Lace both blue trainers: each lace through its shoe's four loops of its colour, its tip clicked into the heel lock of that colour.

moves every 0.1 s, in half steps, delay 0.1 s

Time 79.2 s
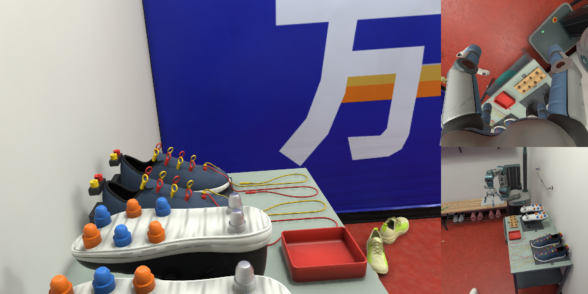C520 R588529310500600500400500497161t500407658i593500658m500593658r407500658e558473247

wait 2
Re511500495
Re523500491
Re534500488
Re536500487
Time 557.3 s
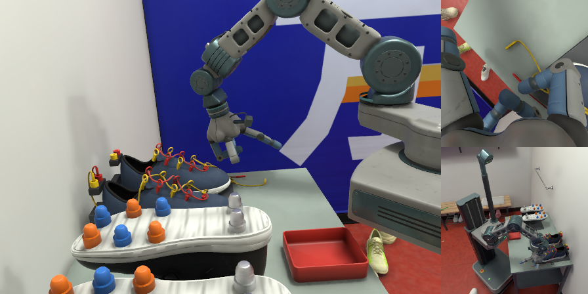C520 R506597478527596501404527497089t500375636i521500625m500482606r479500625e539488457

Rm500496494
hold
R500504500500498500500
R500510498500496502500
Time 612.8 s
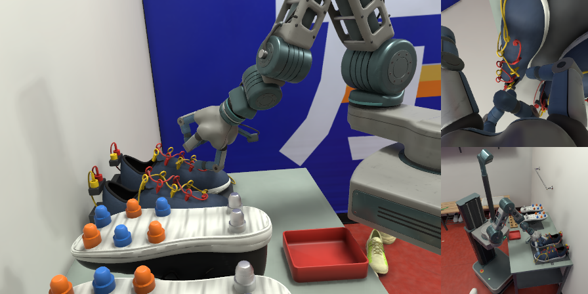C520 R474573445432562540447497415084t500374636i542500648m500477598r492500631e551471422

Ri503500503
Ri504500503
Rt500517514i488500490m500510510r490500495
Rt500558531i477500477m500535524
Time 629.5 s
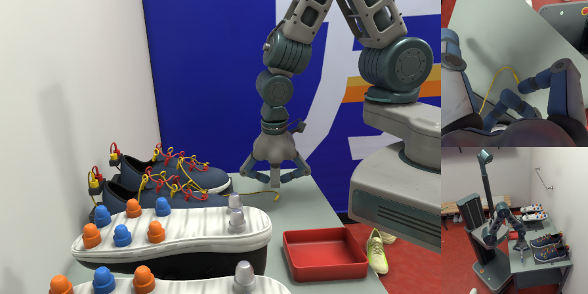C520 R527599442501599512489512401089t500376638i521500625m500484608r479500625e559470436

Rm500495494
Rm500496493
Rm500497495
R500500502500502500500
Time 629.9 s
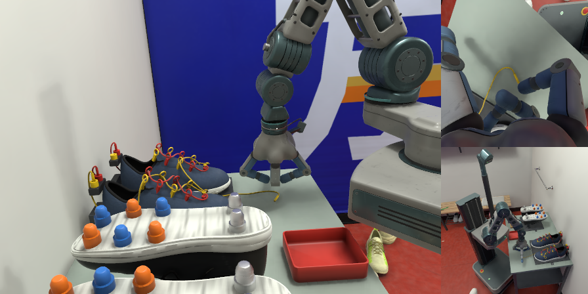C520 R527599442501599512489512401085t500374636i521500625m500478601r479500625e559470436

R501504504500510500500
R505510507500520500500
R508518513500536500500
R512524518500546500500
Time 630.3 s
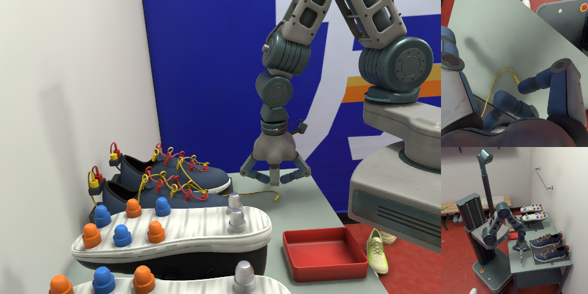C520 R528600442502599512482512402083t500374636i521500625m500477598r479500625e558471436

R510532515500540500500
R507536509500526500500
R504534503500512500500
R502526500
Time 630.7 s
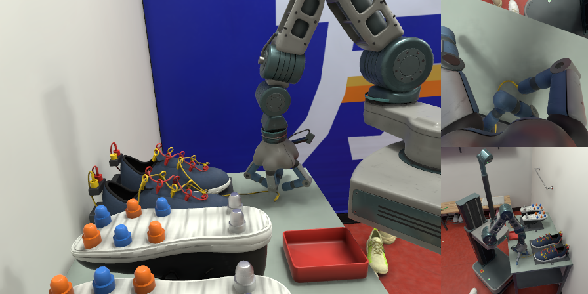C520 R530607445506599511456513411083t500374636i521500625m500477598r479500625e552475438

R500516500
R500510500
hold
hold
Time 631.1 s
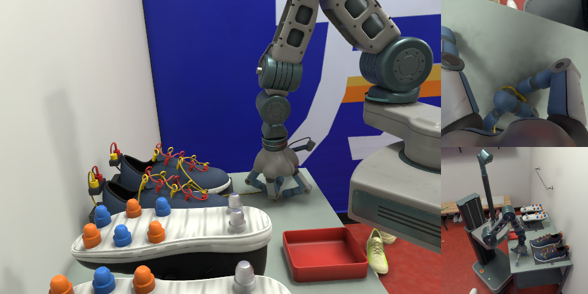C520 R530611445506599511455512412083t500374636i521500625m500477598r479500625e549478438

hold
Ri495500502r505500502
hold
Ri495500502r505500502
Ri495500502r505500502
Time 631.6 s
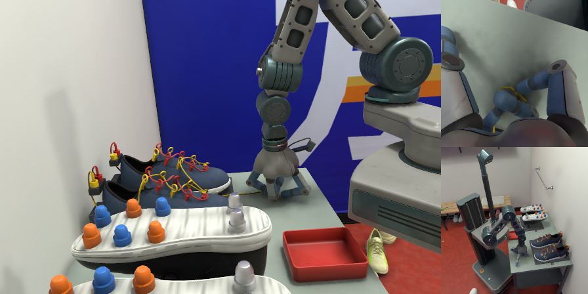C520 R530611445506599511455512412083t500374636i517500626m500477598r483500626e549478438

Ri495500502r505500502
Ri495500501r505500501
Ri495500501r505500501
Ri495500501r505500501
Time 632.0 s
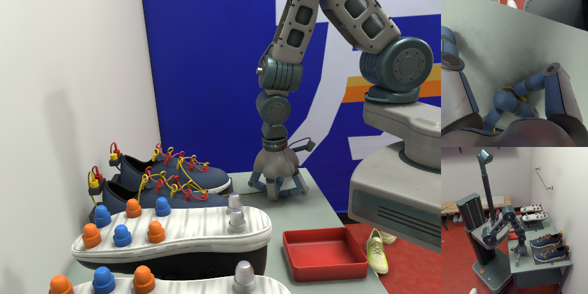C520 R530611445506599511455512412083t500374636i511500628m500477598r489500628e549478438

Ri495500501r505500501
Ri494500501r506500501
Ri494500499r506500499
hold
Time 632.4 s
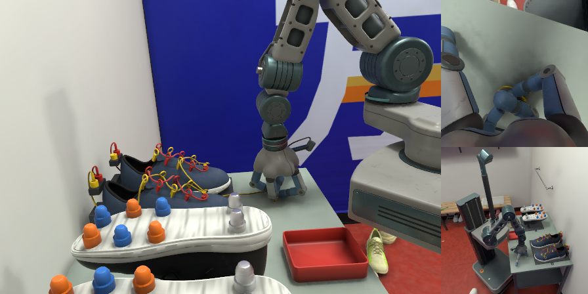C520 R530611445506599511455512412083t500374636i507500630m500477598r493500630e549478438

R500504500500502500500
R500498500500512498500
R498488500499524496500
R490468499497542494500
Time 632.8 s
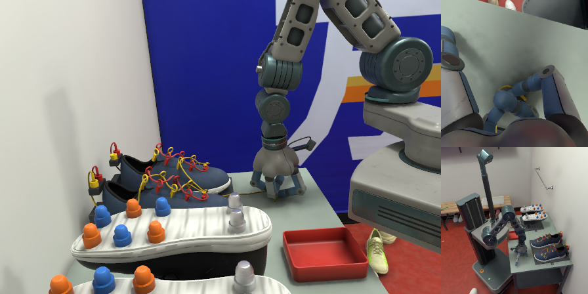C520 R530610445507599510449513415083t500374636i507500631m500477598r493500631e549477438

R478450499497558492500
R452440496495568489500
R428436493493572489500
R410432492491574491500
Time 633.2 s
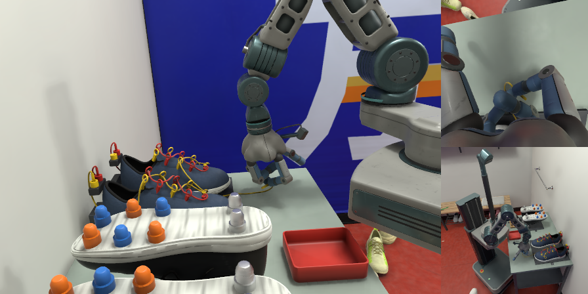C520 R523599444516599502419515443083t500374636i507500632m500477598r493500632e551474441

R400430491491574493500
R396430490489574494500
R394434490488574496500
R396440492488574496500
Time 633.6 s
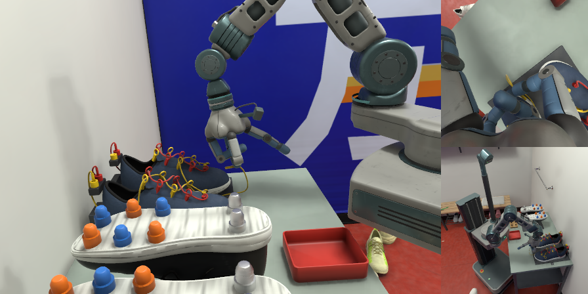C520 R502584441518597486402517493084t500374636i507500632m500477598r493500632e546474444

R396444492488574498500
R394446490488574500500e463518517
R396450490488576502500
R404466497487576504500
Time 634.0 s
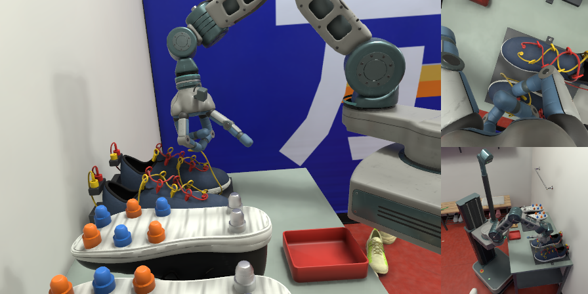C520 R480572439507596472412520544084t500374636i507500632m500477598r493500632e537477447

R413484503487574506500
R432508511489566509500
R457524521491554507500
R486532530495534505500
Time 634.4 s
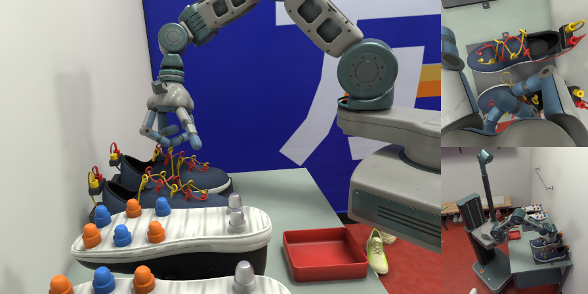C520 R463570440488593466444522580084t500374636i507500632m500477598r493500632e532479449

R507530535497516504500
R519526537500506502500
R522522535
R517516524
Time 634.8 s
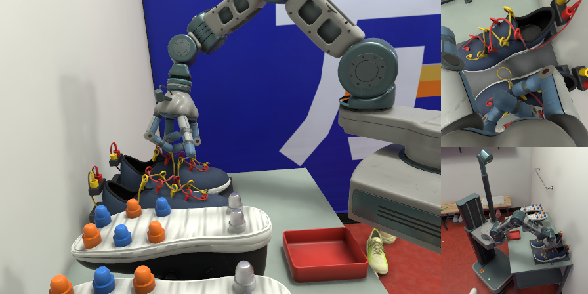C520 R464576447482592466453523585084t500374636i507500632m500477598r493500632e533480453

R510510515
hold
R502502502
hold
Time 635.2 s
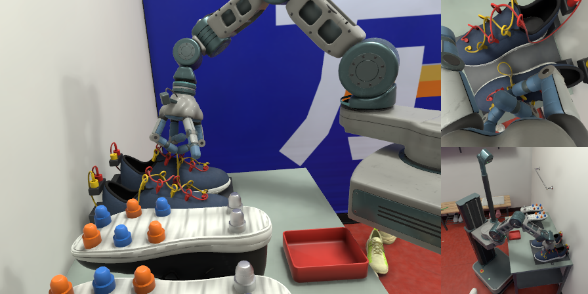C520 R466578450482592466453522585084t500374636i507500632m500477598r493500632e534481455

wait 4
R497502506502498500500i497500498r503500498
R496502512504496501500
R494504517504496501500
R491504519504496501500r503500497
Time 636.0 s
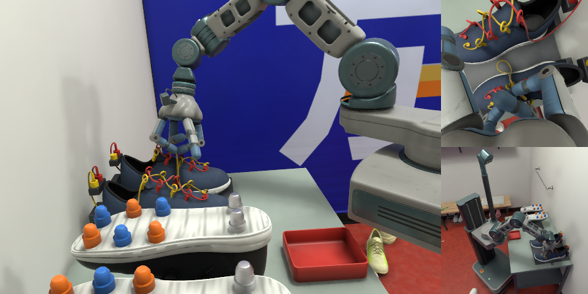C520 R466579452483593467451521585084t500374636i507500632m500477598r493500632e534481455

R491504519
R492502515r503500498
R492500513508500503500
R492500513515500508500
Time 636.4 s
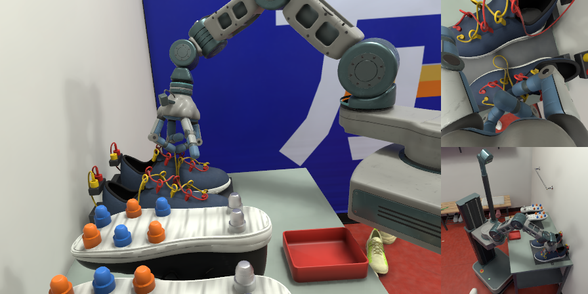C520 R464580456483593469450519585084t500374636i507500632m500477598r493500632e532484457

R494500511526500514500
R496500512534502517500
R496500512532502514500
R494502511527502512500
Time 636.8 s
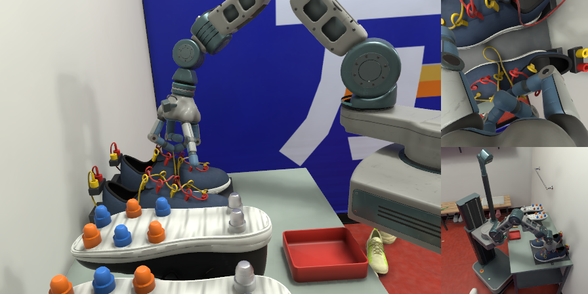C520 R462580458473595487450498586084t500374636i507500632m500477598r493500632e536478451

R493506507519502509500
R496508501511502508500
R496508499507502505500
R498508500
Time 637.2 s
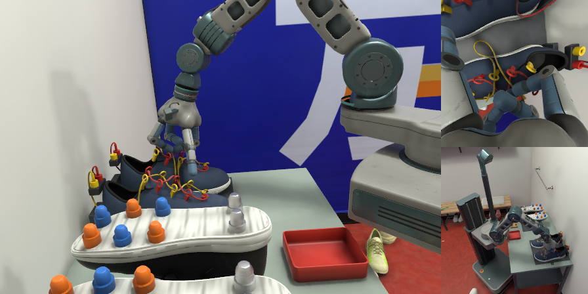C520 R461581460467594499451484586084t500374636i507500632m500477598r493500632e537475446

Ri498500499
hold
hold
Ri500500499r497500503
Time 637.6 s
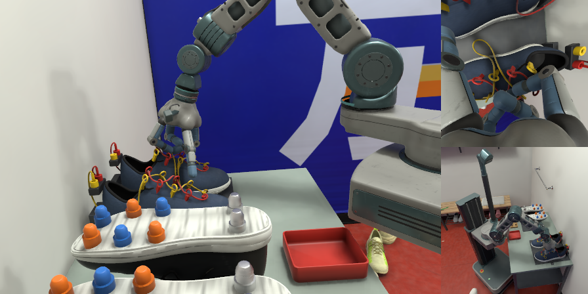C520 R461581460467594500452483586084t500374636i507500632m500477598r493500632e537475445

Ri500500499r498500500
Ri500500501
Ri500500501r496500503
Ri500500501r496500503
